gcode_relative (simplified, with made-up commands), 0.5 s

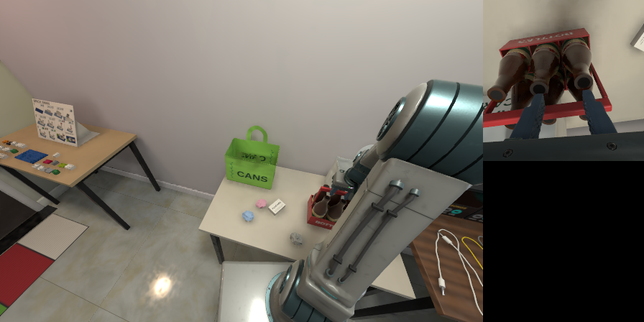R 402 -246 960, 18 -6 -98, 35 94 0, 45. Base. Head 1 44. Camera 5 152 1528, 72 1 -69, 2 -100 0

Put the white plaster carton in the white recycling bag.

G91 G1 X26.7 Y96.4 Z-47.3 A1.4 B4.1 C-11.6 S85.7
